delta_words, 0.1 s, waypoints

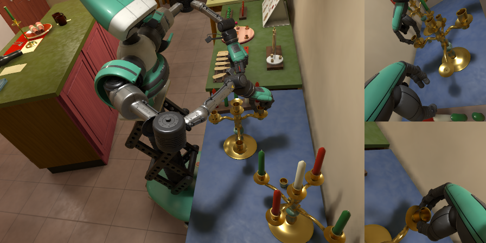R 165 772 782, 0 100 1, 96 0 26, 23, tips 13 28 124, 24 66 125, 7 67 125, -10 41 57, -21 40 52. L 103 748 1027, 0 100 1, -31 -1 95, 42, tips 16 -18 124, 23 -75 125, 6 -75 125, -10 -40 66, -21 -39 60. Base. Camera 1022, -15 70 70, 98 22 0

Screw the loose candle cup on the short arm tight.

R right 1 up 1 cw 6 close 14t504513496i499493498m500493497r500500499l501500501 L right 0 tipaway 0t500500500i500500500m500500499r500500500l500500500 B500500500
